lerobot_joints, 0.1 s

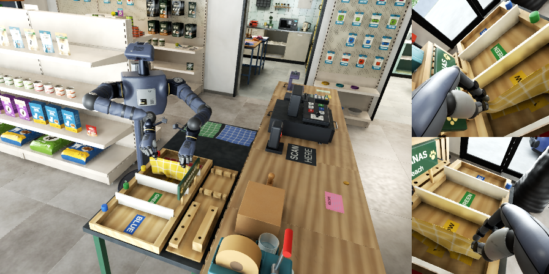R joints 100 20 -108 97 55 -77 132, 615 -32 129, 23 29 -93, 78 -63 0, 0, tips 15 34 125, 19 47 124, 6 45 63, -10 43 56, -22 42 51. L joints 75 20 -61 59 69 -66 -7, 719 100 129, 1 1 -100, -78 62 0, 0, tips 14 -39 125, 23 -50 125, 8 -50 126, -10 -43 56, -22 -42 51. Torso joints 634. Base. Camera 1810 -199 929, -82 31 -49, 33 94 5
{"right_j1.pos": 100.4, "right_j2.pos": 19.5, "right_j3.pos": -108.1, "right_j4.pos": 97.2, "right_j5.pos": 54.8, "right_j6.pos": -77.1, "right_j7.pos": 132.2, "right_grip.pos": 0, "right_thumb_x.pos": 14.9, "right_thumb_y.pos": 33.8, "right_thumb_z.pos": 124.5, "right_index_x.pos": 18.6, "right_index_y.pos": 46.8, "right_index_z.pos": 124.1, "right_middle_x.pos": 6.3, "right_middle_y.pos": 45.0, "right_middle_z.pos": 62.7, "right_ring_x.pos": -9.8, "right_ring_y.pos": 42.8, "right_ring_z.pos": 55.5, "right_little_x.pos": -21.9, "right_little_y.pos": 42.4, "right_little_z.pos": 50.7, "left_j1.pos": 75.4, "left_j2.pos": 20.3, "left_j3.pos": -60.7, "left_j4.pos": 59.1, "left_j5.pos": 68.5, "left_j6.pos": -65.9, "left_j7.pos": -6.5, "left_grip.pos": 0, "left_thumb_x.pos": 14.2, "left_thumb_y.pos": -38.8, "left_thumb_z.pos": 125.5, "left_index_x.pos": 22.7, "left_index_y.pos": -49.7, "left_index_z.pos": 125.3, "left_middle_x.pos": 8.3, "left_middle_y.pos": -49.8, "left_middle_z.pos": 126.2, "left_ring_x.pos": -10.0, "left_ring_y.pos": -43.0, "left_ring_z.pos": 55.9, "left_little_x.pos": -21.9, "left_little_y.pos": -41.7, "left_little_z.pos": 50.6, "t1.pos": 634.0, "forward.pos": 0.0, "left.pos": 0.0, "turn_left.pos": 0.0}

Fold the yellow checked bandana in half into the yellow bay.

{"right_j1.pos": 100.0, "right_j2.pos": 19.0, "right_j3.pos": -108.0, "right_j4.pos": 98.0, "right_j5.pos": 54.4, "right_j6.pos": -77.8, "right_j7.pos": 133.4, "right_grip.pos": 1, "right_thumb_x.pos": 15.9, "right_thumb_y.pos": 45.8, "right_thumb_z.pos": 120.9, "right_index_x.pos": 18.6, "right_index_y.pos": 37.4, "right_index_z.pos": 119.6, "right_middle_x.pos": 6.3, "right_middle_y.pos": 45.0, "right_middle_z.pos": 62.6, "right_ring_x.pos": -9.9, "right_ring_y.pos": 43.0, "right_ring_z.pos": 55.3, "right_little_x.pos": -21.6, "right_little_y.pos": 42.4, "right_little_z.pos": 50.7, "left_j1.pos": 74.5, "left_j2.pos": 21.9, "left_j3.pos": -60.6, "left_j4.pos": 61.8, "left_j5.pos": 68.4, "left_j6.pos": -66.1, "left_j7.pos": -5.7, "left_grip.pos": 0, "left_thumb_x.pos": 18.0, "left_thumb_y.pos": -65.8, "left_thumb_z.pos": 114.4, "left_index_x.pos": 19.8, "left_index_y.pos": -37.2, "left_index_z.pos": 119.7, "left_middle_x.pos": 5.4, "left_middle_y.pos": -36.9, "left_middle_z.pos": 118.9, "left_ring_x.pos": -10.1, "left_ring_y.pos": -43.3, "left_ring_z.pos": 55.8, "left_little_x.pos": -21.4, "left_little_y.pos": -41.4, "left_little_z.pos": 50.8, "t1.pos": 634.0, "forward.pos": 0.0, "left.pos": 0.0, "turn_left.pos": 0.0}
